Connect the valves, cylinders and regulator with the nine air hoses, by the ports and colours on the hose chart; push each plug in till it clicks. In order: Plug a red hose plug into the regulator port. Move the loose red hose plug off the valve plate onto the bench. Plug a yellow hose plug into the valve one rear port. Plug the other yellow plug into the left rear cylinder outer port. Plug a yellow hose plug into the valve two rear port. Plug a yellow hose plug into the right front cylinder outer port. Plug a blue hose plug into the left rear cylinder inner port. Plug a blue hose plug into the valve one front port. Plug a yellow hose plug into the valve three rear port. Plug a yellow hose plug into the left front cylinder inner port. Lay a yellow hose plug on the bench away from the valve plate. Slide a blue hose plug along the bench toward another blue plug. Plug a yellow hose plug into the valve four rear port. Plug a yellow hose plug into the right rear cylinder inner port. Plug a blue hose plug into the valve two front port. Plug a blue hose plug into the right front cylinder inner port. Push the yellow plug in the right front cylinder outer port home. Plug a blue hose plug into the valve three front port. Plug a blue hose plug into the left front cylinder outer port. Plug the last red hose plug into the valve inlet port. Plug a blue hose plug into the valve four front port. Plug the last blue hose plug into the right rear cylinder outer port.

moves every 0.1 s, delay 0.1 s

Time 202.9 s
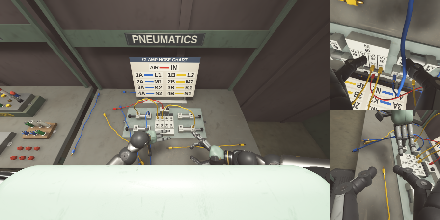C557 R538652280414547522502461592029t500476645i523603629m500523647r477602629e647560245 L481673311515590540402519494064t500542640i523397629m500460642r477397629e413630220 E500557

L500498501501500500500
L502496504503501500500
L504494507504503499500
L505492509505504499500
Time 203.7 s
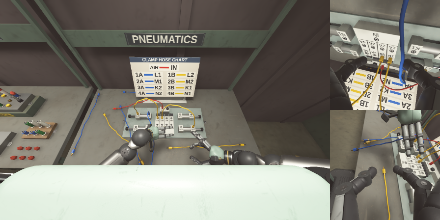C557 R538652280414547522502461592029t500476645i523603629m500523647r477602629e647560245 L486667319520584550402520506064t500542640i523397629m500460642r477397629e409630228 E500557

L513484513510510499500e485492526
L513484511509510499500e483490528
L512485509509511499500e480487531
L510487507509513499500e479484531
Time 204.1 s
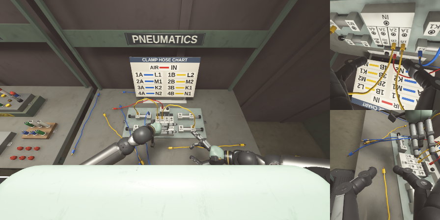C557 R538652280414547522502461592029t500476645i523603629m500523647r477602629e647560245 L492660325529576558404518523064t500542640i523397629m500460642r477397629e401626241 E500557

L507489505507513499500e478480531
L503492503505513500500e477476532
L497495501504513502500e476471532
L491499499502513503500e475468530
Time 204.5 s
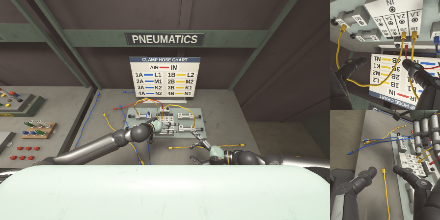C557 R538652280414547522502461592029t500476645i523603629m500523647r477602629e647560245 L495655327540570559411515543064t500542640i523397629m500460642r477397629e392617255 E500557

L484502498500512503500e475465527
L477505497498510505500e475462524
L469507496496508506500e477460520
L462507496494506507500e477458516
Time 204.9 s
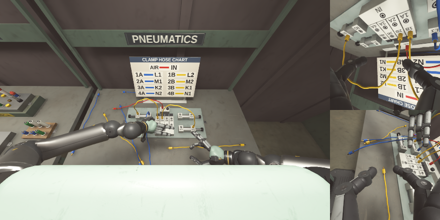C557 R538652280414547522502461592029t500476645i523603629m500523647r477602629e647560244 L488656326544573552418509557064t500542640i523397629m500460642r477397629e381603266 E500557

L455508495492504508500e478458511
L450506495491501508500e480459506
L445505494490498508500e481459502
L442502492489496508500e482460497
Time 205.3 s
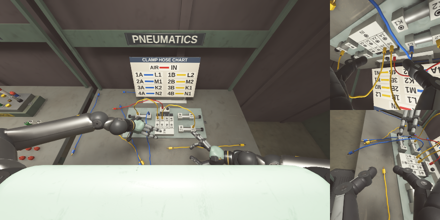C557 R538652279414547522502462592029t500476645i523603629m500523647r477602629e647560244 L469660324538583541419508559064t500542640i523397629m500460642r477397629e371585270 E500557

L441500490489494508500e485464492
L442498489489492508500e488467491
L443495486488490508500e488471488
L446493484488488507500e490475486
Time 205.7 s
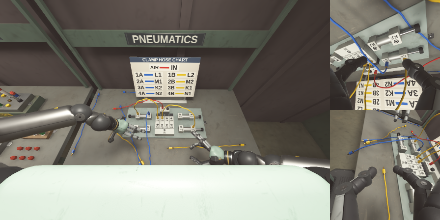C557 R538652280414547522502461592029t500476645i523603629m500523647r477602629e647560244 L443660319524592529413507549064t500542640i523397629m500460642r477397629e364568267 E500557

L451493482489488506500e491477485
L456492482490487505500e493483484
L461491481490487504500e494486484
L465491479491487504500e495488484
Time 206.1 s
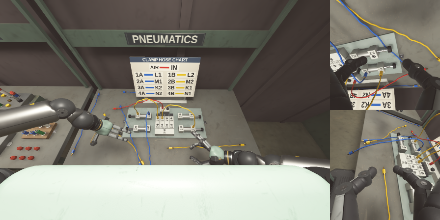C557 R538652280414547522502462592029t500476645i523603629m500523647r477602629e647560245 L423657311513598517405507530064t500542640i523397629m500460642r477397629e360558259 E500557

L470492480492488503500e495490484
L475493481492489502500e496493486
L480493482493490501500e497495488
L485494484494491501500
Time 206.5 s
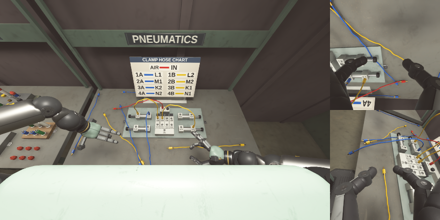C557 R538652280414547522502461592029t500476645i523603629m500523647r477602629e647560245 L410654303508599507401507512064t500542640i523397629m500460642r477397629e357554251 E500557

L488495486495492501500
L491496489497494501500
L494497492498496501500
L497498495498497500500
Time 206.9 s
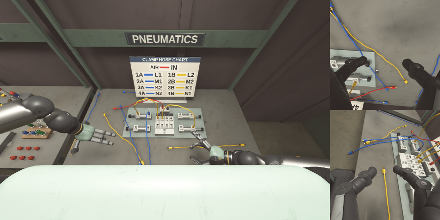C557 R538652280414547522502461592029t500476645i523603629m500523647r477602629e647560245 L405652297507600501400507501064t500542640i523397629m500460642r477397629e357553245 E500557

hold
hold
L500500499
hold
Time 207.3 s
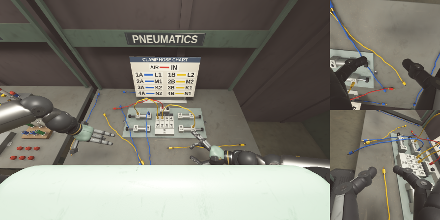C557 R538652280415547522502462592029t500476645i523603629m500523647r477602629e647560245 L405652296507600500400507499064t500542640i523397629m500460642r477397629e357553245 E500557

R495502497501498497500
R480509490506492489500 L500499499
R465515485511486482500
R459518482512483479500
